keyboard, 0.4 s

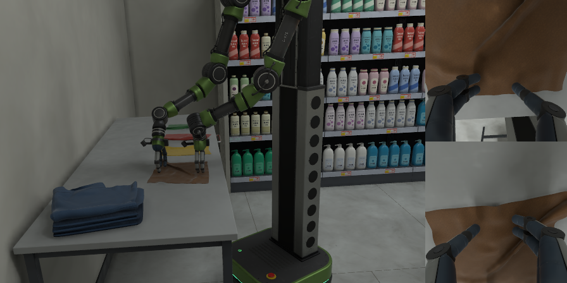R -268 624 1647, 1 100 0, 10 0 99, 55, tips 0 -37 145, 12 35 146, -12 35 147. L -77 625 1629, 1 100 0, 11 0 99, 54, tips 0 36 145, 12 -35 146, -12 -35 146. Base. Camera 1452, -1 30 95, 100 4 0

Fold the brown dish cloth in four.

R> f4 L> f4
